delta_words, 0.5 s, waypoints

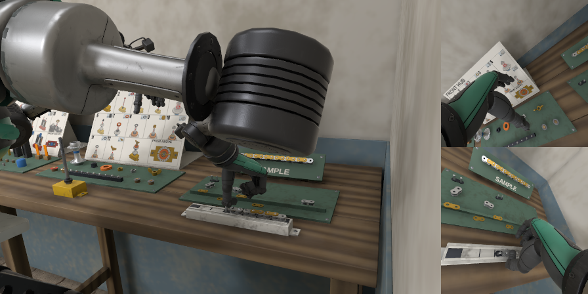R 29 329 685, -1 100 0, 77 0 64, 18, tips 17 24 106, 17 70 108, 6 43 74, -10 40 66, -21 39 59. L -218 147 989, 0 100 0, -43 0 -90, 96, tips 15 12 123, 21 -106 124, 4 -106 125, -13 -107 122, -28 -104 102. Base. Camera 370, -2 28 96, 100 6 0

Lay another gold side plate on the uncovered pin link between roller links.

R right 21 down 1 away 28 tipnear 1 cw 38 open 1t500500500i500500500m500500500r500500500l500500500 L right 0 B500500500
